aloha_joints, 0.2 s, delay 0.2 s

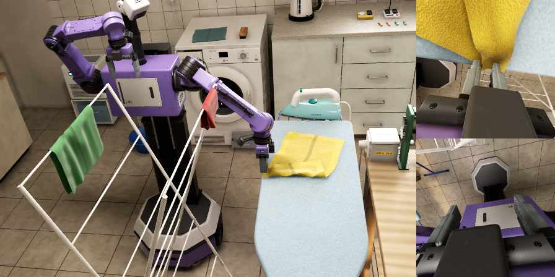R joints 157 13 81 88 18 -124 119, 283 30 1279, 0 0 -100, 0 -100 0, 94. L joints 127 8 -54 98 71 -60 26, 400 579 902, 9 0 -100, 100 4 9, 21. Torso joints 725. Camera 1803 747 2028, -80 -22 -56, -18 98 -12
[2.223, 0.144, -0.945, 1.705, 1.241, -1.047, 0.447, 0.22, 2.733, 0.223, 1.411, 1.532, 0.309, -2.165, 2.073, 1.00, 0.725]

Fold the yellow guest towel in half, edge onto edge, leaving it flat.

[2.210, 0.153, -0.945, 1.697, 1.250, -1.047, 0.439, 0.08, 2.734, 0.218, 1.411, 1.526, 0.312, -2.168, 2.074, 1.00, 0.725]
